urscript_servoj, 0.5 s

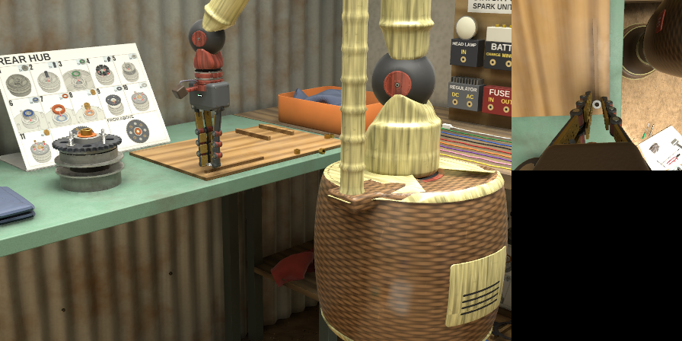R joints -33 0 33 110 0 36 116, 399 240 882, -1 -1 -100, -99 -12 1, 18. Torso joints 152. Base. Camera -975 1071 1306, 79 -55 -27, -57 -82 -1
servoj([-0.5766, 0.0048, 0.5818, 1.9219, -0.0029, 0.6368, 2.0263])
rq_move(220)
set_torso([0.152])
set_base([0.000, 0.000, 0.0000])

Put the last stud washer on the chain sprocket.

servoj([-0.6796, -0.0348, 0.4584, 1.8442, -0.1160, 0.8716, 1.5705])
rq_move(223)
set_base([0.000, 0.000, 0.0003])
